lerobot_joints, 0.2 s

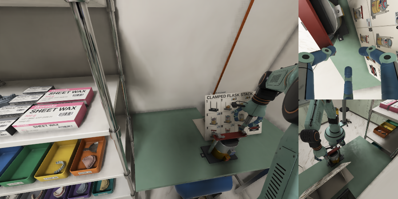R joints 44 23 85 6 67 5, 378 -364 201, -1 0 -100, 62 -78 0, 53, tips 0 -38 148, 29 17 147, -29 17 147. Torso joints 277. Base. Camera 59 196 662, 79 -13 -60, -16 -99 0
{"j1.pos": 44.4, "j2.pos": 22.7, "j3.pos": 85.0, "j4.pos": 5.6, "j5.pos": 67.0, "j6.pos": 5.2, "grip.pos": 38, "thumb_x.pos": 0.0, "thumb_y.pos": -37.7, "thumb_z.pos": 147.5, "index_x.pos": 28.6, "index_y.pos": 16.6, "index_z.pos": 146.6, "middle_x.pos": -28.8, "middle_y.pos": 16.8, "middle_z.pos": 146.9, "t1.pos": 277.5, "forward.pos": 0.0, "left.pos": 0.0, "turn_left.pos": 0.0}

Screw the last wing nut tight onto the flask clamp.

{"j1.pos": 47.0, "j2.pos": 23.2, "j3.pos": 84.7, "j4.pos": 5.9, "j5.pos": 67.1, "j6.pos": 4.0, "grip.pos": 36, "thumb_x.pos": 0.0, "thumb_y.pos": -32.7, "thumb_z.pos": 146.5, "index_x.pos": 28.9, "index_y.pos": 17.3, "index_z.pos": 145.8, "middle_x.pos": -28.7, "middle_y.pos": 16.9, "middle_z.pos": 146.9, "t1.pos": 277.5, "forward.pos": 0.1, "left.pos": -0.1, "turn_left.pos": 0.0}
